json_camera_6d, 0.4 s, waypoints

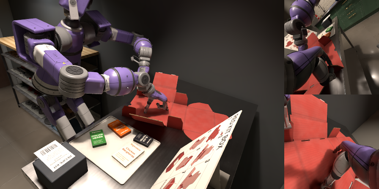R 78 82 955, -4 86 50, 96 -10 25, 75, tips 15 -16 121, 15 105 124, 6 44 74, -10 40 66. L -5 -24 1070, 8 88 46, 23 -47 85, 0, tips 17 -36 106, 20 -50 106, 6 -45 71, -10 -40 61. Base. Camera 558, 5 -86 -50
{"right": {"position": [0.078, 0.082, 0.955], "rotation": [-0.270, -0.496, 0.825, 0.962, -0.101, 0.254], "gripper": 0.075, "thumb": [0.015, -0.016, 0.121], "index": [0.015, 0.105, 0.124], "middle": [0.006, 0.044, 0.074], "ring": [-0.010, 0.040, 0.066]}, "left": {"position": [-0.005, -0.024, 1.070], "rotation": [-0.970, -0.039, 0.240, 0.230, -0.470, 0.852], "gripper": 0.000, "thumb": [0.017, -0.036, 0.106], "index": [0.020, -0.050, 0.106], "middle": [0.006, -0.045, 0.071], "ring": [-0.010, -0.040, 0.061]}, "base": [0.000, 0.000, 0.000]}

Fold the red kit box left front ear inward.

{"right": {"position": [0.075, 0.096, 0.962], "rotation": [-0.269, -0.496, 0.825, 0.961, -0.090, 0.260], "gripper": 0.059, "thumb": [0.015, -0.008, 0.123], "index": [0.016, 0.091, 0.128], "middle": [0.006, 0.044, 0.074], "ring": [-0.010, 0.041, 0.066]}, "left": {"position": [0.030, -0.032, 1.054], "rotation": [-0.964, -0.104, 0.243, 0.263, -0.472, 0.841], "gripper": 0.000, "thumb": [0.020, -0.058, 0.091], "index": [0.024, -0.031, 0.092], "middle": [0.006, -0.045, 0.067], "ring": [-0.010, -0.041, 0.057]}, "base": [0.000, 0.000, 0.000]}
